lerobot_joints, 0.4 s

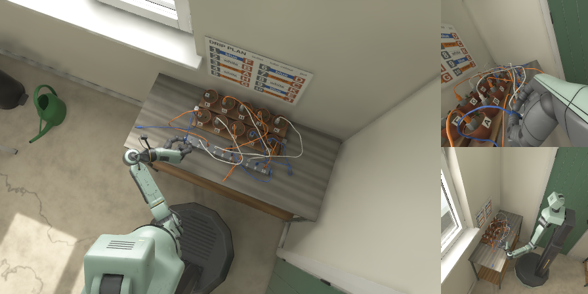R joints -52 4 100 -71 -109 151, 511 152 97, 84 -20 -50, -21 -98 4, 1, tips 23 42 130, 25 68 131, 8 55 76, -13 52 67. Torso joints 593. Base. Camera 212 -150 1519, 23 10 -97, 38 -93 0
{"j1.pos": -51.6, "j2.pos": 4.2, "j3.pos": 99.8, "j4.pos": -71.3, "j5.pos": -109.1, "j6.pos": 151.1, "grip.pos": 1, "thumb_x.pos": 22.5, "thumb_y.pos": 41.5, "thumb_z.pos": 129.6, "index_x.pos": 24.6, "index_y.pos": 68.2, "index_z.pos": 130.7, "middle_x.pos": 7.9, "middle_y.pos": 54.5, "middle_z.pos": 76.0, "ring_x.pos": -13.3, "ring_y.pos": 52.0, "ring_z.pos": 67.4, "t1.pos": 592.5, "forward.pos": 0.0, "left.pos": 0.0, "turn_left.pos": 0.0}

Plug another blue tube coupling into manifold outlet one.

{"j1.pos": -55.1, "j2.pos": 2.7, "j3.pos": 106.4, "j4.pos": -71.7, "j5.pos": -110.9, "j6.pos": 132.3, "grip.pos": 0, "thumb_x.pos": 23.4, "thumb_y.pos": 51.0, "thumb_z.pos": 125.0, "index_x.pos": 26.0, "index_y.pos": 60.2, "index_z.pos": 126.2, "middle_x.pos": 8.0, "middle_y.pos": 54.1, "middle_z.pos": 75.4, "ring_x.pos": -13.3, "ring_y.pos": 52.1, "ring_z.pos": 67.4, "t1.pos": 592.5, "forward.pos": 0.0, "left.pos": 0.0, "turn_left.pos": 0.0}
